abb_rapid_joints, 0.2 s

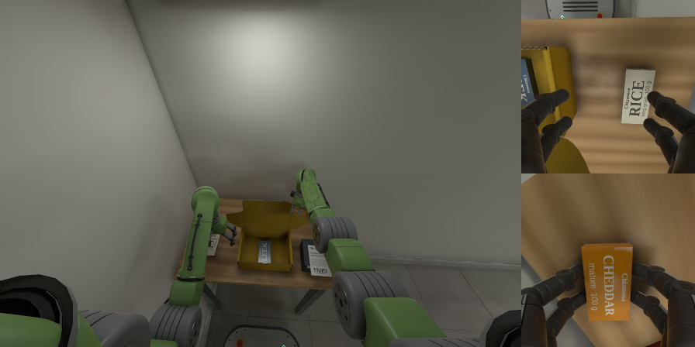R joints -4 40 18 23 151 97 0, 649 -159 876, 0 0 -100, -90 43 0, 50, tips 18 -33 147, 18 33 146, -18 33 146, -18 -33 147. L joints -1 -28 67 75 63 -151 -28, 430 191 981, 0 -1 -100, 3 100 -1, 89, tips 18 53 147, 18 -53 147, -18 -52 147, -18 53 147. Torso joints 813. Base. Camera 116 5 1664, 72 4 -70, 6 -100 0
T_ROB_R: MoveAbsJ [-3.9,40.5,17.7,22.8,150.8,96.6,0.0], vmax, fine, tool0;
T_ROB_R: g_MoveTo 50.4;
T_ROB_R: Set_thumb [18.4,-33.2,146.5];
T_ROB_R: Set_index [18.4,33.2,146.5];
T_ROB_R: Set_middle [-18.4,33.1,146.5];
T_ROB_R: Set_ring [-18.4,-33.4,146.5];
T_ROB_L: MoveAbsJ [-0.5,-28.1,66.9,75.2,63.1,-150.6,-28.5], vmax, fine, tool0;
T_ROB_L: g_MoveTo 89.4;
T_ROB_L: Set_thumb [18.4,52.5,146.6];
T_ROB_L: Set_index [18.4,-52.9,146.9];
T_ROB_L: Set_middle [-18.4,-52.2,146.8];
T_ROB_L: Set_ring [-18.4,52.9,146.8];
Set_torso [812.9];
Set_base [0.0,0.0,0.0];

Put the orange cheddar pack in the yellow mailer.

T_ROB_R: MoveAbsJ [-3.9,40.3,17.9,22.9,150.7,96.8,0.0], vmax, fine, tool0;
T_ROB_R: g_MoveTo 34.4;
T_ROB_R: Set_thumb [18.4,-32.2,146.5];
T_ROB_R: Set_index [18.4,32.2,146.5];
T_ROB_R: Set_middle [-18.4,32.1,146.5];
T_ROB_R: Set_ring [-18.4,-32.4,146.5];
T_ROB_L: MoveAbsJ [6.4,-20.0,58.2,73.9,59.2,-146.4,-39.3], vmax, fine, tool0;
T_ROB_L: g_MoveTo 89.7;
T_ROB_L: Set_thumb [18.4,52.7,146.6];
T_ROB_L: Set_index [18.4,-53.2,146.9];
T_ROB_L: Set_middle [-18.4,-52.6,146.8];
T_ROB_L: Set_ring [-18.4,53.3,146.8];
